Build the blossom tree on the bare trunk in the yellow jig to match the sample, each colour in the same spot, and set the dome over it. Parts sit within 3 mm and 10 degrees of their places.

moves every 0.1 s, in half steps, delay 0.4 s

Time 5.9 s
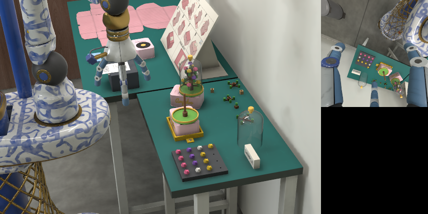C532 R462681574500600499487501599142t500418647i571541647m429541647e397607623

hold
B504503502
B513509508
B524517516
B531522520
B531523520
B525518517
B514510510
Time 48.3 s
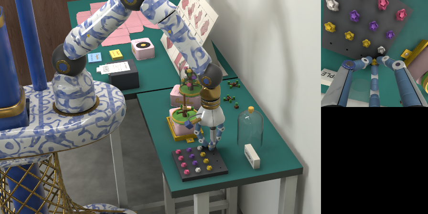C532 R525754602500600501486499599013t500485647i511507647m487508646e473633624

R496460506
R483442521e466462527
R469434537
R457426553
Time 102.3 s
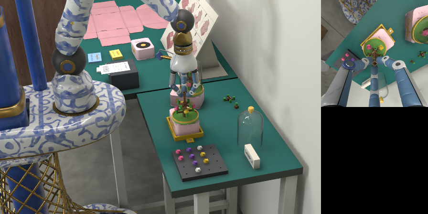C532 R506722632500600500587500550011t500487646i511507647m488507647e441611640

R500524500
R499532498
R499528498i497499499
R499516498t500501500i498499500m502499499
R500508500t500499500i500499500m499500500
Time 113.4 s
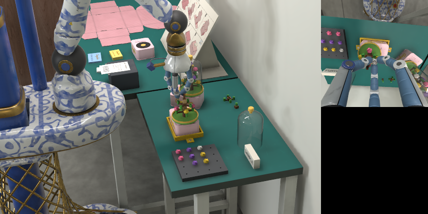C532 R501724636500600500522500598012t500486647i513507647m489506647e438610639

R500512500
R500512500m503499499
R500508500t500502499i498499499m502499499
Rt500499500i501500500m499500500
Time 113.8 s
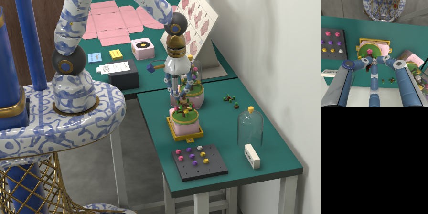C532 R501726636500600500522500598012t500486647i513507647m489506647e439610639

Rm499500500
Rt500498500i502501500m498501500
Rt500498500i502501500m498501500
Rt500497500i503502500m497502500
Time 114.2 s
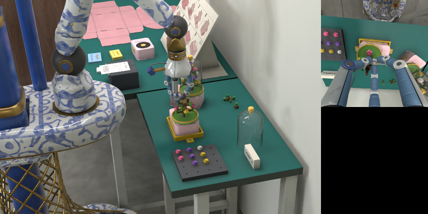C532 R501728636500600500522500598013t500486647i513507647m488507647e441611638

Rt500497500i502501500m496502500
Ri501501500m497502500
hold
hold
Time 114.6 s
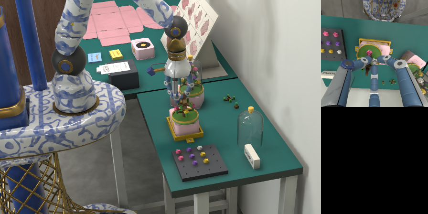C532 R501728636500600500522500598017t500484647i515508647m487507647e441611638

hold
R500482500
R499464498
R501454493500498500500
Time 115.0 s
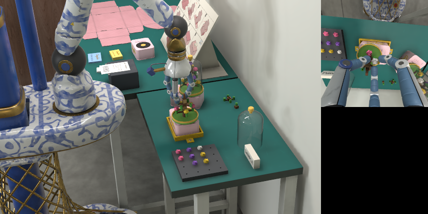C532 R501728636500600500522500598023t500481647i517509647m483509647e441611638

R503456483500496500500
R508470465500492500500
R511490448500488500500
R515516429500484500500
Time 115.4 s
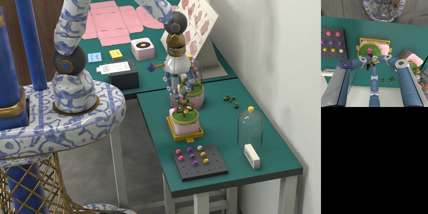C532 R501722635500600500522500598023t500481647i517509647m483510647e437610639

R518536416500480500500
R517546410500480500500
R519548409500480500500
R518550407499478498500
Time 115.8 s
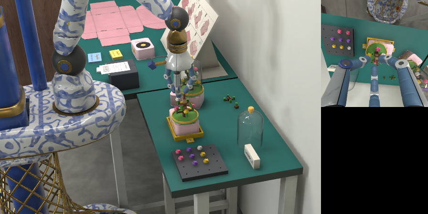C532 R502719627500600500515500599023t500481647i517509647m483510647e436609637

R520552407497478499500
R518550407497480499500
R517548410499480498500
R516546417499482498500
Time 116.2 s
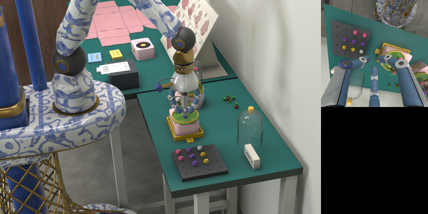C532 R506728608499600501500499600023t500481647i517509647m483510647e446613630

R513542434499484498500
R509536458
R505528478497496499500
R503516492497498499500
